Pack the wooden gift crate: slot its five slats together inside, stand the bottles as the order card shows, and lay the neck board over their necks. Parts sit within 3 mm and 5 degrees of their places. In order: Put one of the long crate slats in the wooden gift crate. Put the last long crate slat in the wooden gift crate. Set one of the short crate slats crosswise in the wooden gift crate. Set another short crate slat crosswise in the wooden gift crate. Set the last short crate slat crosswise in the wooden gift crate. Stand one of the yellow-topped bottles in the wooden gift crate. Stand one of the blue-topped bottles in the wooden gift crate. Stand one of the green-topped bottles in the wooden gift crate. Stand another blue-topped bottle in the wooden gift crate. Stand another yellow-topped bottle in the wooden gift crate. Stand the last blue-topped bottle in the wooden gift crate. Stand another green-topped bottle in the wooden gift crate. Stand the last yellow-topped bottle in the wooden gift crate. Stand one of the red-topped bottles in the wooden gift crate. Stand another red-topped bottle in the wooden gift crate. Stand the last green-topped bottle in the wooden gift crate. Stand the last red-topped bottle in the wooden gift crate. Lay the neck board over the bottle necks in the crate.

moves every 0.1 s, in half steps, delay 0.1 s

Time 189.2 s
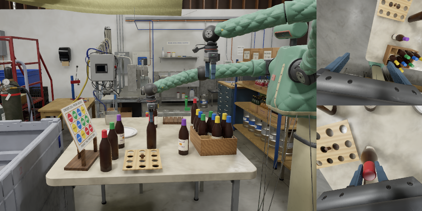C512 R487614685500600501491499600033e588537764 L567535592500600500495500600110e684455541

R528360507e499438502 Le473504509
R537364507e503436504
R547368512500498500500
R556374512
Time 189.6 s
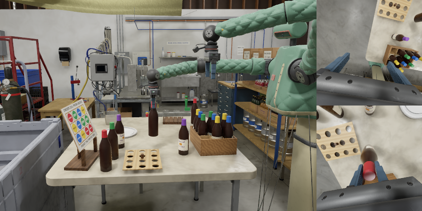C512 R494587686500600501491499600033e589520775 L568534592500600500495500600110e684455541

R566380515498498499500
R573386514498496499500
R582390519
R593398519500496500500
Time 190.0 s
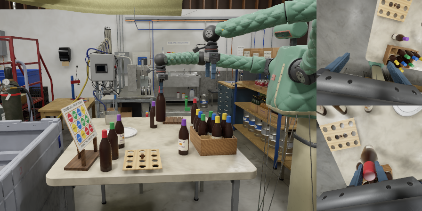C512 R508563689500600500488500599033e592507789 L567535592500600500495500600110e684455541

R608420520e518464549
R623444523499494497500e518476554
R626470525499494497500e517494555
R628486526500494500500e518496554
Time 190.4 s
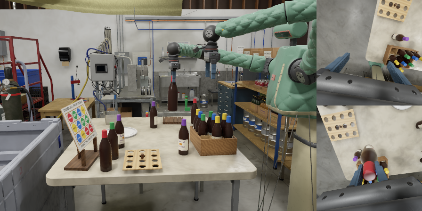C512 R532549693500600500485500599033e598500806 L568534592500600500495500600110e684455541

R630492526e519498552
R631492525501496498500e519500547
R633492524499494497500e519498543
R631492525499494497500e518502540
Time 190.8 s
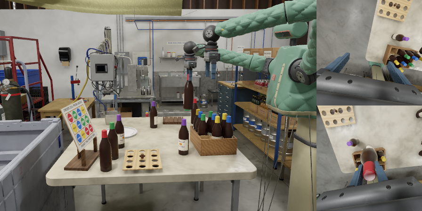C512 R560549698500600500482500598033e604498819 L567535592500600500495500600110e683455541

R630490526500494500500e518500536
R626494525e517498533
R616492522501496498500e513500527
R606494521501496498500e512500521
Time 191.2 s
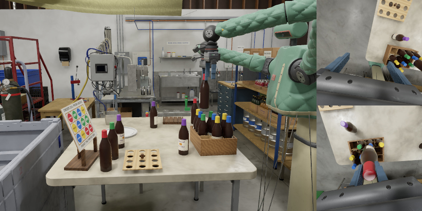C512 R587549703500600500478500598033e609497829 L568534592500600500495500600110e683455541

R589498518500496500500e510500516
R580506515498496499500e507504513
R564532511e499520506
R550562511501498498500e492536503
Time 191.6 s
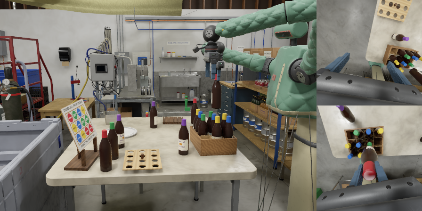C512 R605551706501600499475501597033e611497833 L568534592500600500495500600110e683455541

R536588509e486552497
R523596507e484558496
R515580505e487550496
R509546504e491534496
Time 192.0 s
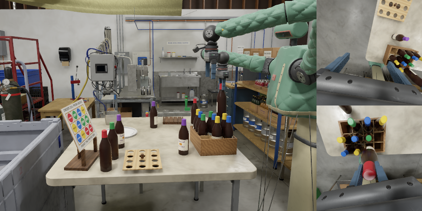C512 R612574708501600500475500597033e609508833 L567535592500600500495500600110e683455541

R508516502e494518495
Re496508498
R504492502
hold
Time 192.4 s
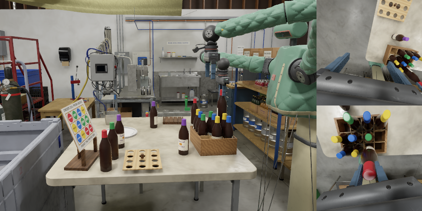C512 R612577708501600500475500597033e608510833 L568534592500600500495500600110e683455541

hold
hold
hold
R500494504
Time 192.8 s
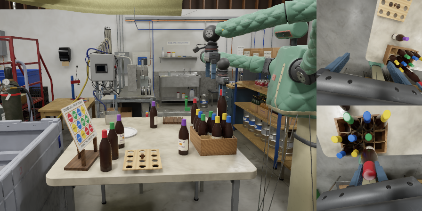C512 R612577708501600500475500597033e608510833 L568535592500600500495500600110e683455541

R503494504
hold
hold
hold
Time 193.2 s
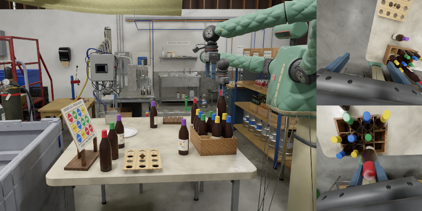C512 R612577708501600500475500597033e608510833 L568534592500600500495500600110e683455541

R503514504
R503538504501500498500
R503552504e490536493
R504550502e491530491
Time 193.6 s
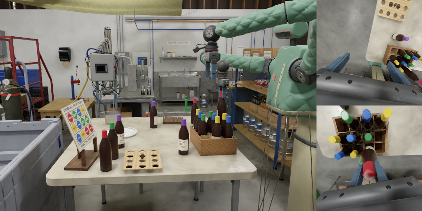C512 R612584708502600501475500597033e607515833 L568534592500600500495500600110e683455541

R504542502e493530496
R504534502e494526495
R505542503e494532495
R504558502e492542489
